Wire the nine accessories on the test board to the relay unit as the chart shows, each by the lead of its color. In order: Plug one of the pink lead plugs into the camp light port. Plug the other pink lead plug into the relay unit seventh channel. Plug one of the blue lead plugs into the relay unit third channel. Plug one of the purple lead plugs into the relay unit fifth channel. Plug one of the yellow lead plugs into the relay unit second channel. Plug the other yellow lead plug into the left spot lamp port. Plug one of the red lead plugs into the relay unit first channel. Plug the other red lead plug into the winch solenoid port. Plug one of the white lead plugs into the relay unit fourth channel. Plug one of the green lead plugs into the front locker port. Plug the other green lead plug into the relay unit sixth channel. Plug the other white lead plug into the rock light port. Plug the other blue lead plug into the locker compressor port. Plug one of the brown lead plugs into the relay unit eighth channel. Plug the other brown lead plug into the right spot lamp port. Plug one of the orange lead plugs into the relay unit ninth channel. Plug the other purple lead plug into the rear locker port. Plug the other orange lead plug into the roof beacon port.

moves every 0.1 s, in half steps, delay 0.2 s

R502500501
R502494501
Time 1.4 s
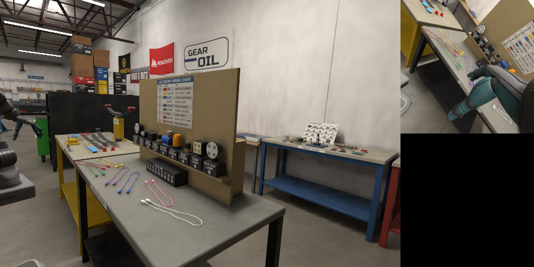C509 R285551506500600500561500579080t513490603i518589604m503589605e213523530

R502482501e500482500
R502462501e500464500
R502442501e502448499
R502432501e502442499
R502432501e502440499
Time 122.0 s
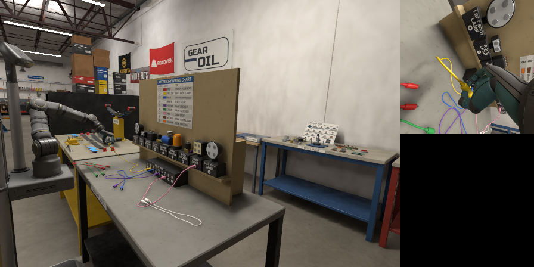C509 R340581616523592467585497552003t514528590i515549592m505537553e259515559

R515486562504430499500
R513488557504430499500
R512490551504430501500
R510490545504430501500
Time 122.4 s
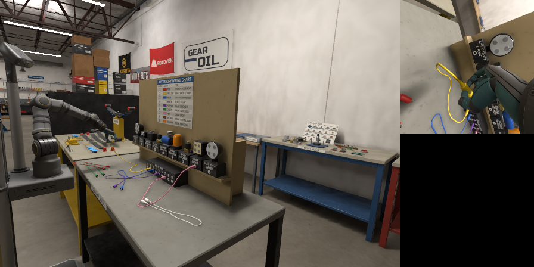C509 R342579627533592478561496579003t514528590i515549592m505537553e268510555

R508488539504430501500
R507486535504430501500
R507484533506432500500
R507484535506432500500
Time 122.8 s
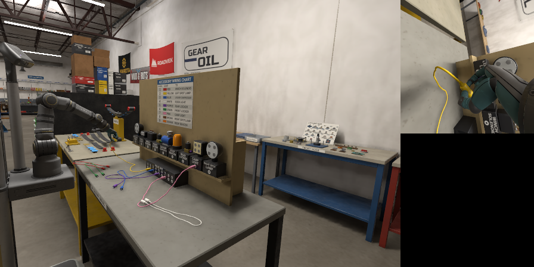C509 R343579634538592492530496595003t514528590i515549592m505537553e281506550

R508488537506430500500t503515492
R507492542506428500500
R508494544506428500500
R506494546507428502500
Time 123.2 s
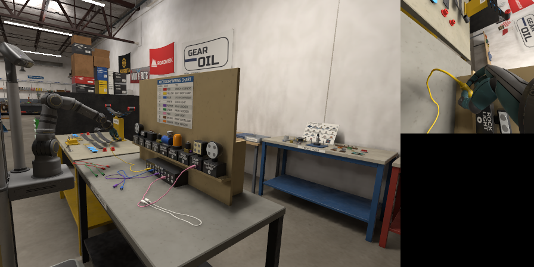C509 R344577639538592507496494600003t515528590i515549592m505537553e289506549

R509496547507428502500
R513508550507428502500
R523520554505432503500
R530536552504448501500
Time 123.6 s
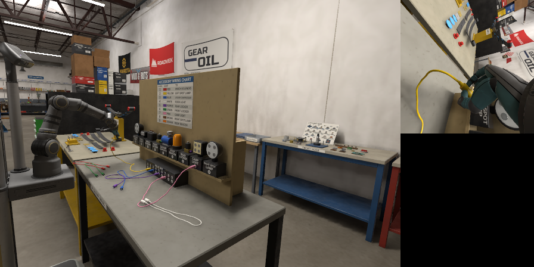C509 R344576647532592522461492592003t515528590i515549592m505537553e294508556

R535546545502466501500
R529540530
R519526516
hold
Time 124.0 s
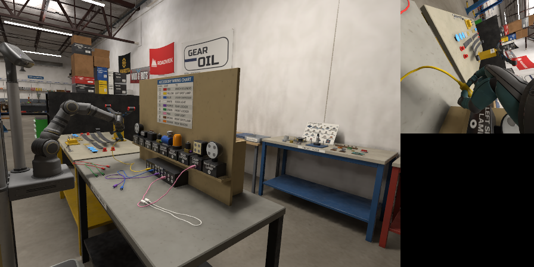C509 R348581655524592530438490578003t515528590i515549591m505537553e302516568

hold
hold
hold
R503500497 B500501500
R504500493 B501503500
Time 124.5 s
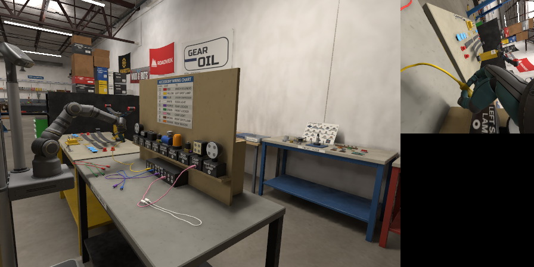C509 R350584656523592531437490577003t515528590i515549592m505537553e304519571

R508498485 B501506500
R511498480 B502510500
R516498473 B502513500
R516500469 B503514500
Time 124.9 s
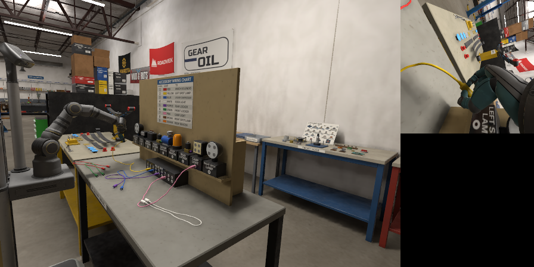C509 R349584656523592531437490577003t515528590i515549592m505537553e304518572

R518500468 B502514500
R518500466 B502513500
R517500471 B502511500
R514500476 B502508500
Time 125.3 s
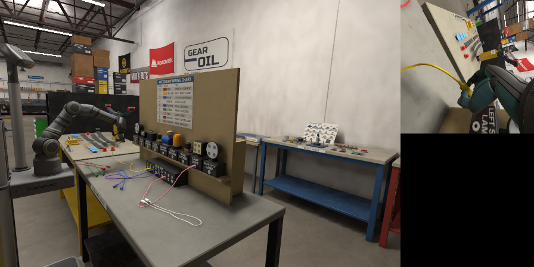C509 R349584657523592531437490577003t515528590i515549592m505537553e302517575

hold
R506498490
hold
hold
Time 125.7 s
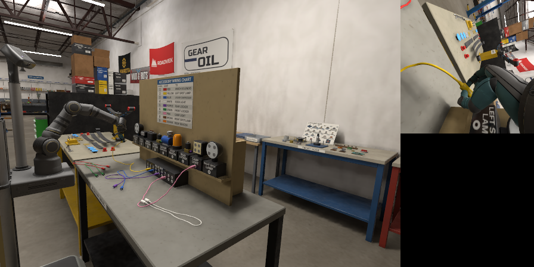C509 R349584657523592531437490577003t515528590i515549592m505537553e301517576

hold
R504500499
R516504500495496505500
R532508502489490511500
R552514509484486517500
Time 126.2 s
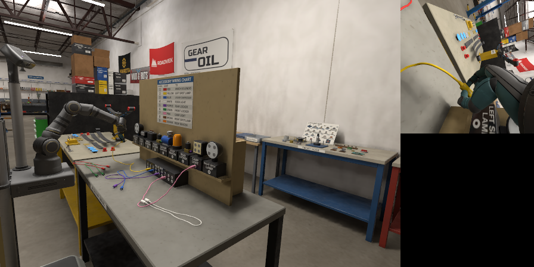C509 R350584656523592531437490577003t515528590i515549592m505537553e301517576

R566516515480484520500i503485489
R568516521484486517500t501514493
R561512527
R543506522
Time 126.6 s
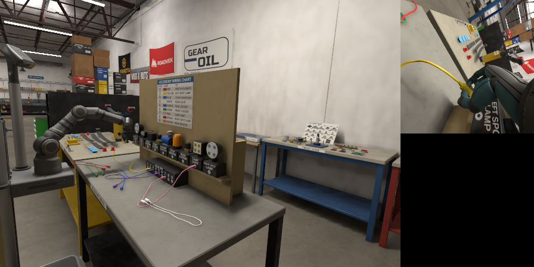C509 R357585657514596525433491573003t515528590i516549591m505537553e307524581

hold
hold
hold
hold
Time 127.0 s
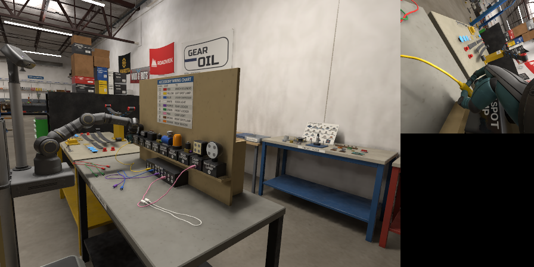C509 R363587661510597522431491571003t515528590i516549591m505537553e317536586

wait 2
R499500498e490504511
Re484508519
Re480514526
Re479518530
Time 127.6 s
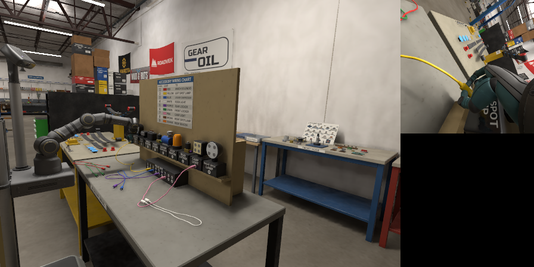C509 R363586661510597522431491572003t515528590i516549591m505537553e317536586

Re479522530
Re479524530
R505498503
R511500510
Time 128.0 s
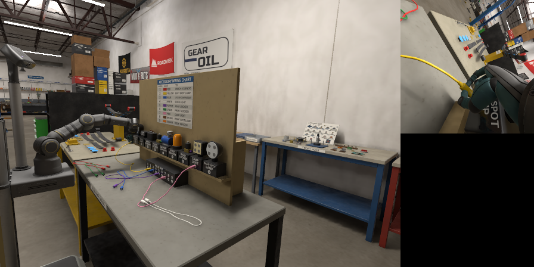C509 R363587661510597522431491572003t515528590i516549591m505537553e314539590

R516500514
R519502516
R518500514
R517496510
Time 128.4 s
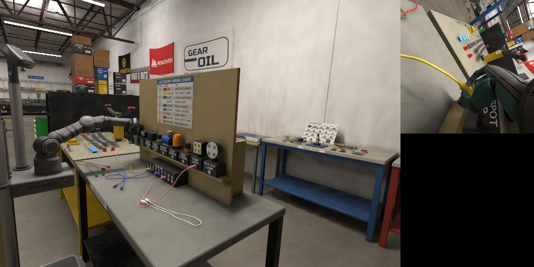C509 R364587662510597522431491572003t515528590i516549591m505537553e314543592

R517494508
R517492508
R515494508
R515496508
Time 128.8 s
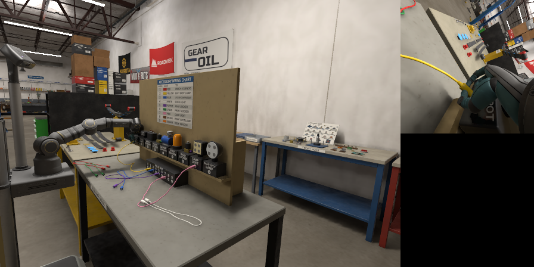C509 R366587664510597522431491572003t516528590i516549591m505537553e319547591

R517498508
R516500506e545548474
Re539542475
hold
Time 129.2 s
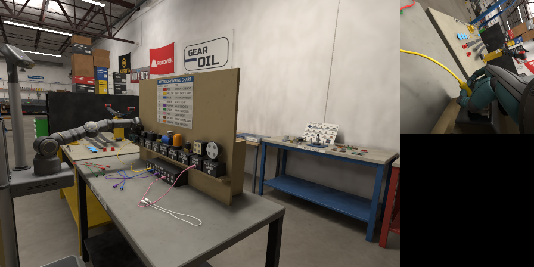C509 R367586665510597522430491571003t518528590i516549591m505537553e323551589

hold
hold
hold
hold
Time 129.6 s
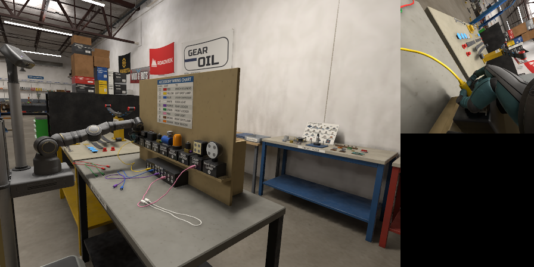C509 R368585665510597522430491571003t518528590i516549591m505537553e328556587

Re482482511
R503502497t498511495i501488493
R503502495t499504499i500496498
Rt500499500i499500500
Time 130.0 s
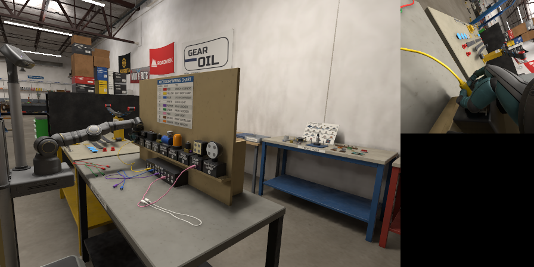C509 R368585665510597522430491571003t518528590i516549591m505537553e328556587

Ri499501500
Rt500498500i500501500
Rt500497501i500502500
Rt499494500i499506500m500500502
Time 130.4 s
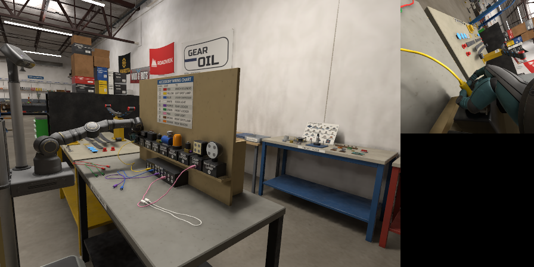C509 R368585665510597522431491571005t518526590i516551591m505537553e323551590

Rt498494501i499508500m500498504
Rt497497500i498507500m500499507
Ri498503500
Rt498500500i499500500m500500505
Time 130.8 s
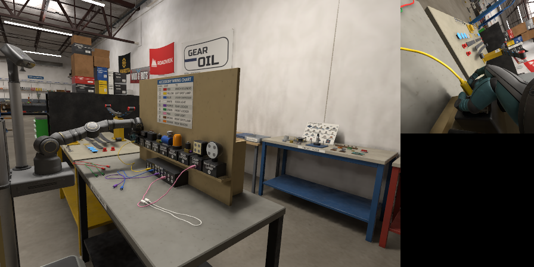C509 R369586665510597522431491572013t517520590i515557591m505536555e323551590

Rm500501506
Rt499500500m500501506
Rm499502506
R500500500
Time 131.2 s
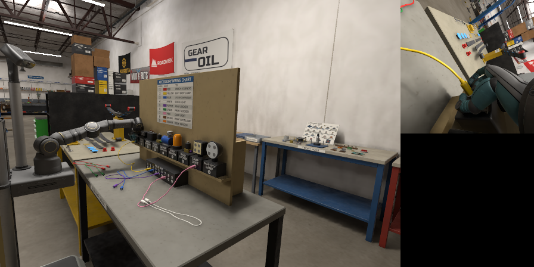C509 R369586665510597522431491572014t515520591i514559591m505536562e323551590

hold
Rm500501502
hold
Rm500501501
R497488495
R493470488m500500499
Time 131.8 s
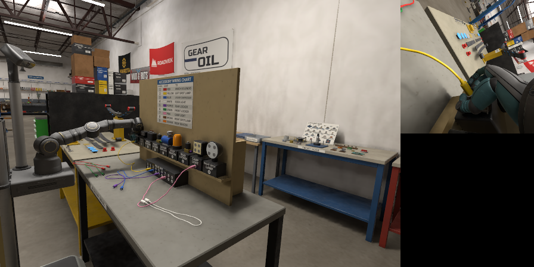C509 R368586665510597522431491572015t514520590i514559591m505538567e323551590

R477454475m500500498
R456452458
R435458443m500500498
R418464433m500500498
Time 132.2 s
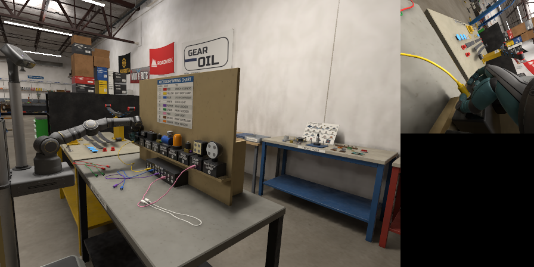C509 R367582663510597522431491572015t514520590i514559591m505538566e320548591

R417472431
R425478437m500499498
R444484453
hold
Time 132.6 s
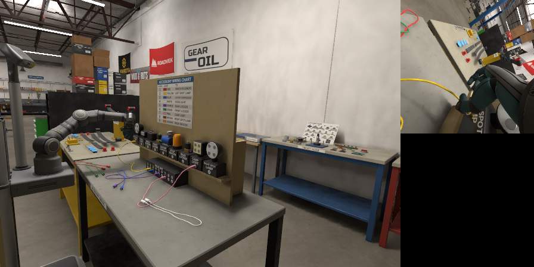C509 R356577654511597523431491572015t514520590i514558591m505538564e304532592

R486496485
R496498493
hold
hold
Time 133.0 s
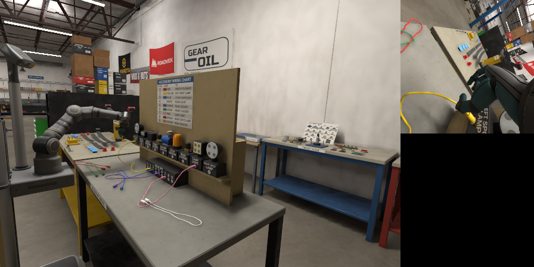C509 R351575649510597523431491572014t514520590i514558591m505537563e296525589

hold
B500497500
B500488500
B500475500
B499461500
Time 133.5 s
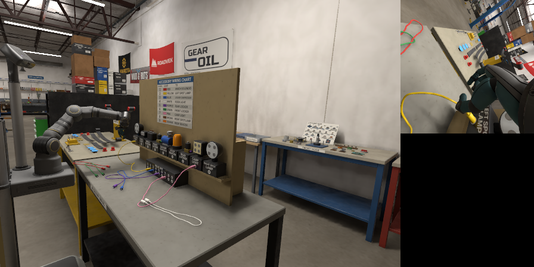C509 R351575649510597522431491572014t514520590i514558591m505537563e296525589

B499449499
B498440499
B499434499
B499432500
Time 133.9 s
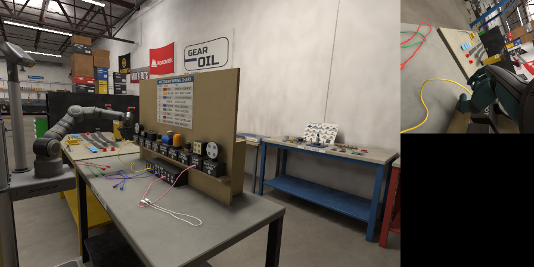C509 R361575636510597522431491572014t514520590i514558591m505537563e305525578

B499432500
B498437500
B499444499
B499454499
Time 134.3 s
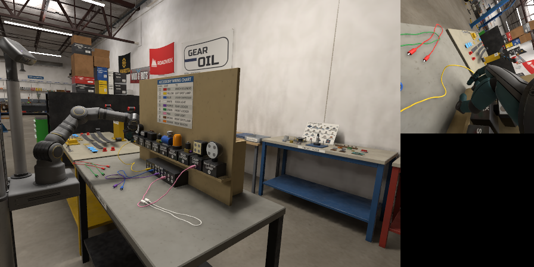C509 R381575612510597522431491572014t514520590i514558591m505537563e326525552

B499466500
B499480500
hold
hold
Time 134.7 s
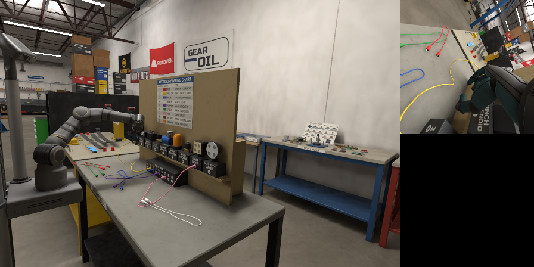C509 R390575601510597522431491572014t514520590i514558591m505537563e334525542

hold
hold
hold
R479500508499514498500
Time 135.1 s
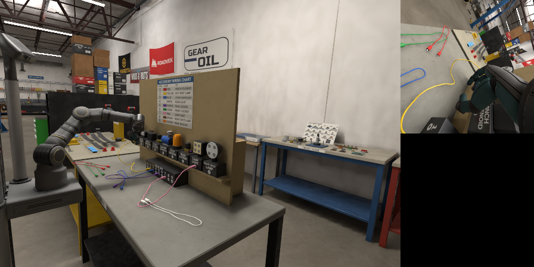C509 R390575601510597522431491572014t514520590i514558591m505537563e335525541

R453504517500532494500
R423506529500550492500
R404508534499562490500e368450455
R394514537499570490500e360460448
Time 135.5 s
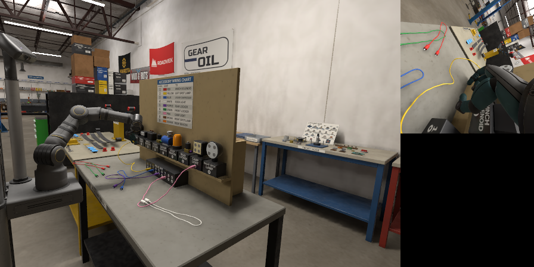C509 R387576602513597521437492577014t514520590i514558591m505537563e332523540

R389518536499574488500e358476449
R388522538499574488500e356500458
R388526538497574488500e351530476
R387530541496574486500
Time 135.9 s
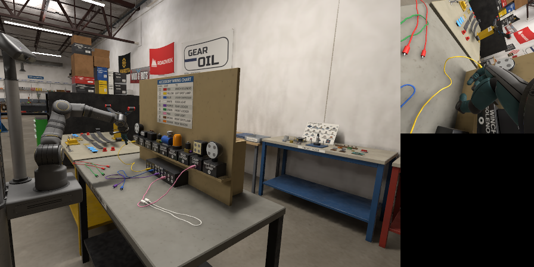C509 R371578607525596513467495594014t514520590i514558591m505537563e312517533

R387532543496574486500
R386540545496576486500
R388548546497574488500
R397570542497570488500
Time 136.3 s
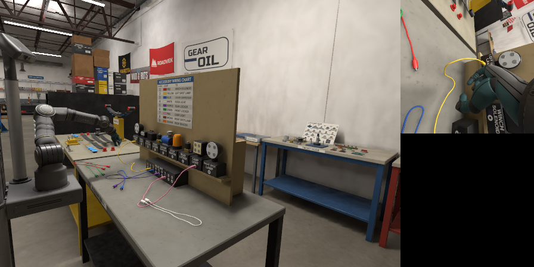C509 R355583612533594499504499600014t514520590i514558591m505537563e290523531

R410592536497562490500e433660526
R436612525498548492500e458636522
R459624515499532496500e475610515
R481616507e489580511
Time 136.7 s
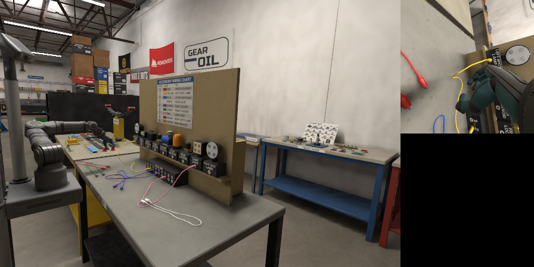C509 R340592618536592485538500592014t514520590i514558591m505537563e273546534

R492596502
R500564500
hold
R502514499
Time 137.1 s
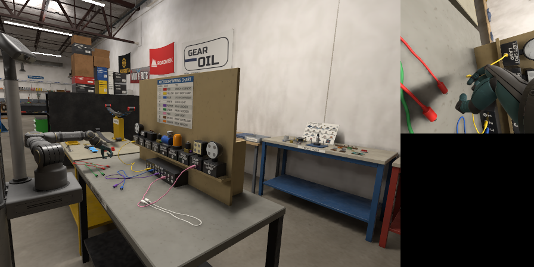C509 R336610619536591481548500588014t514520590i514558591m505537563e270562536

hold
hold
R502500499
R502504499
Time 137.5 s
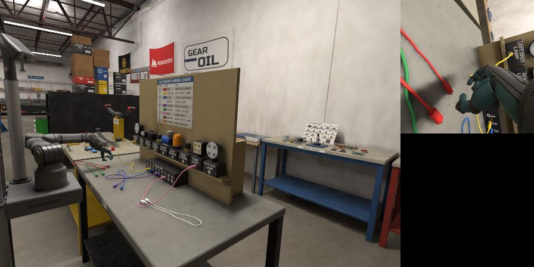C509 R336612619536591481548500588014t514520590i514558591m505537563e270562536

R498522501
R497540503500498500500
R495552503
R497554503
R498550501
